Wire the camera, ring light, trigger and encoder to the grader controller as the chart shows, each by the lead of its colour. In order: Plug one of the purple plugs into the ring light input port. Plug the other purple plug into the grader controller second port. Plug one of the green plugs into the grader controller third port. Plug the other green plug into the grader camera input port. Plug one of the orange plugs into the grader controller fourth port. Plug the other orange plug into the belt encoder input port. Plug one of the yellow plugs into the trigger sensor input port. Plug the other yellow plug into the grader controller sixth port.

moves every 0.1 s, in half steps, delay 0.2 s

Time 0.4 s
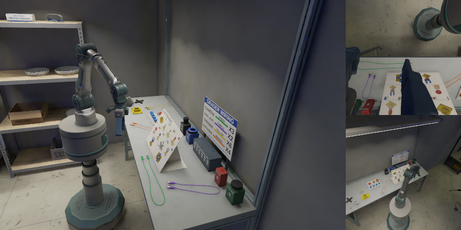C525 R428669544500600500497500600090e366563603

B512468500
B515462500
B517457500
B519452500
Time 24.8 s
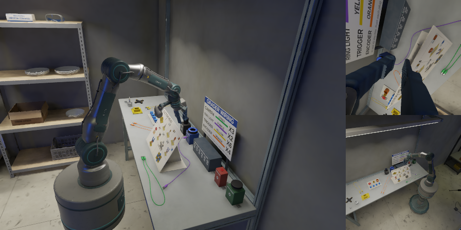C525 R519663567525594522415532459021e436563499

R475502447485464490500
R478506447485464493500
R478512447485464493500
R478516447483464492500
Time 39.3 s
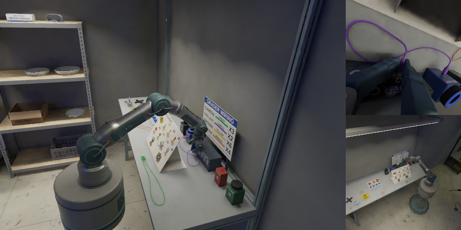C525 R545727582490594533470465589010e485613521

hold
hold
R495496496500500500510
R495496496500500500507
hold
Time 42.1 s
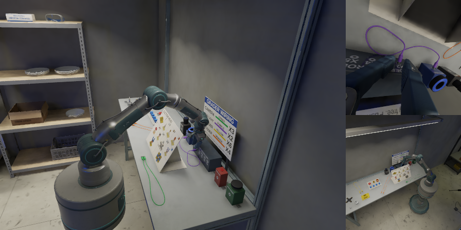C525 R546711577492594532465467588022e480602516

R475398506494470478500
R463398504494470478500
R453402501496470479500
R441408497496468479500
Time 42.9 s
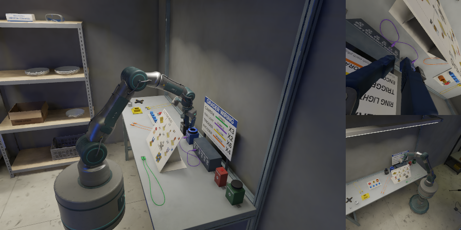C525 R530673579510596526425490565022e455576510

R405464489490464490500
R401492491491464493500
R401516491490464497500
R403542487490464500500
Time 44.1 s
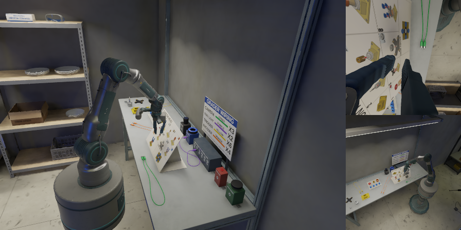C525 R478692575499599512400499495022e433566509

R438588495490470520500
R441586494491472521500
R445582495491474521500
R455572493493480515500
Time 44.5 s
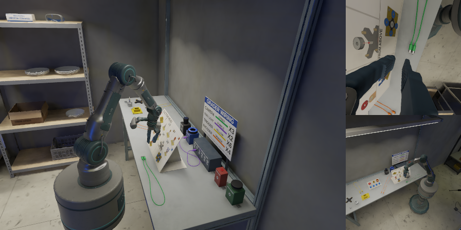C525 R465711574484599502405485474022e439573521

R468560495495488509500
R481534495499494504500
R492512497
R497500498
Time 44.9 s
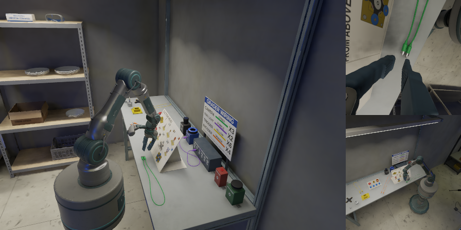C525 R457725574475597494411475463022e444583533

hold
hold
hold
R486520504503502492505
R475542509507502485500
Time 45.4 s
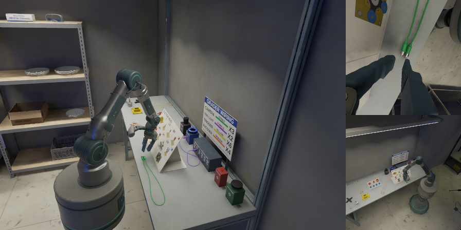C525 R457726574474597495411474462022e445585534

R475546506506502487500
R486532502
R494522498
R497514498
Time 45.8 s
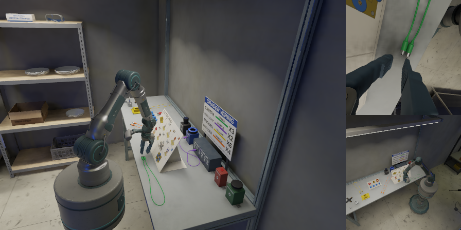C525 R453733575481598498409482463027e442586537

R497506498
R497504495
hold
hold
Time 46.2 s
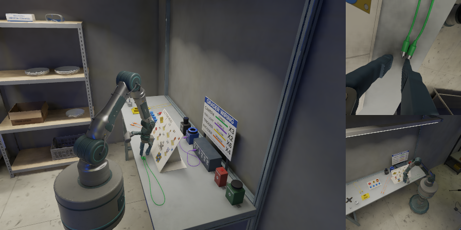C525 R453737575482598498409482463027e443589539

hold
hold
hold
R501498493
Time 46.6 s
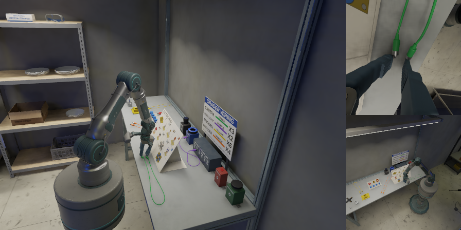C525 R453737575482598498409482463027e443589540

R501498488
R503498487
R503496487
R503498487
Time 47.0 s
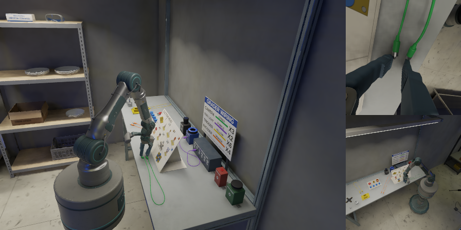C525 R453737574482598498409482463027e444589539

R503498487
R503498487
R503498487
R503498487
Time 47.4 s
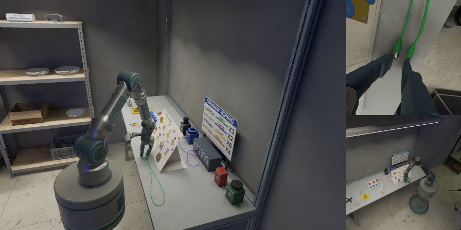C525 R454737572482598498409482463027e444588538

R504496485
R504496485
R503498487
R501500488
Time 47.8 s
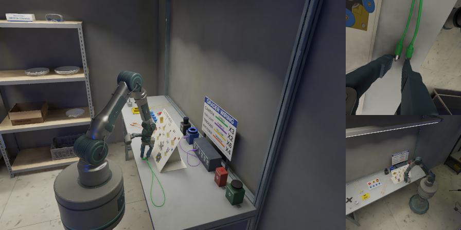C525 R455737569482598498409482463027e445587537

R503500487
R504500485
R497498500
hold
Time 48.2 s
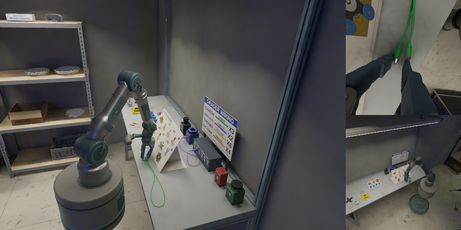C525 R456736567482598498409482463027e446587536

hold
hold
R500498497
hold
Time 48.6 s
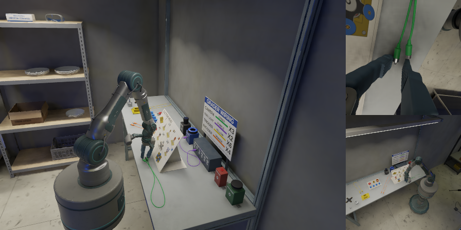C525 R456737568482598498409482463027e446587536

hold
R496500502501498498500
R495500503
R495498503
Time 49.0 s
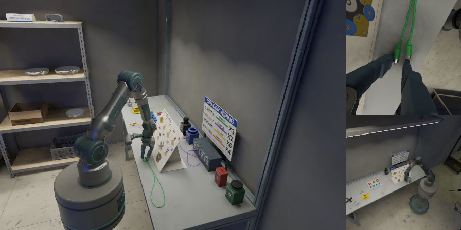C525 R456736568482598498409482463027e446587536

hold
hold
hold
hold
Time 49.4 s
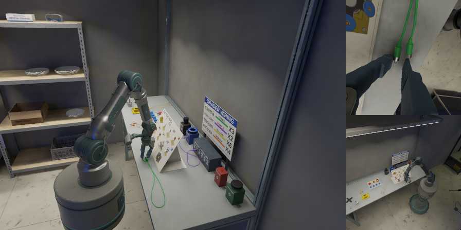C525 R455737568482598498409483462027e445587536

R500498497
R501498493
R504498488
R504498485
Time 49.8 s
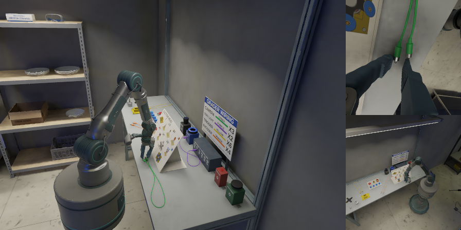C525 R455737568482598498409483462027e445587536

R503498487
R503498487
R503498487
R506500487
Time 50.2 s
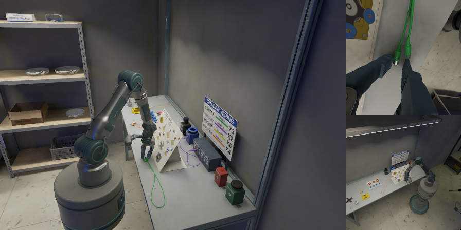C525 R456737566482598498409483462027e446587535

R503500487
R503502487
R498498499
R496500502
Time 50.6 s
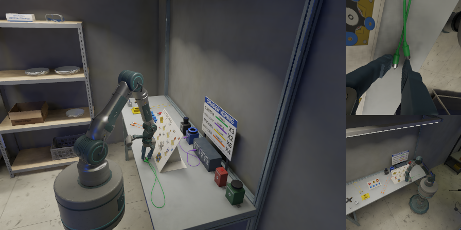C525 R457736564482598498409483462027e447586534

hold
hold
hold
hold
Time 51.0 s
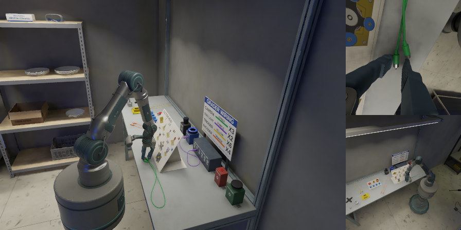C525 R457737564482598498409483462027e447586534

hold
R496498502
R496498505
hold
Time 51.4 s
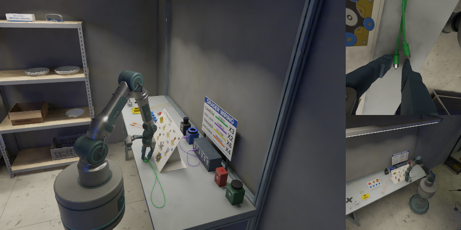C525 R457737564482598498409483462027e447586534

R497496500
hold
hold
hold
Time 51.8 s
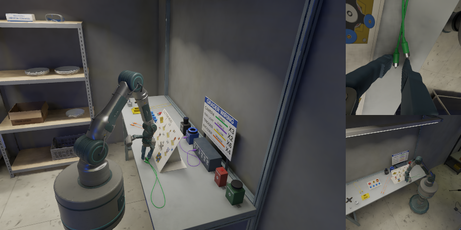C525 R457737565482598498409483462027e447587535

hold
R500498497
R501498493
R503496490
R501496488
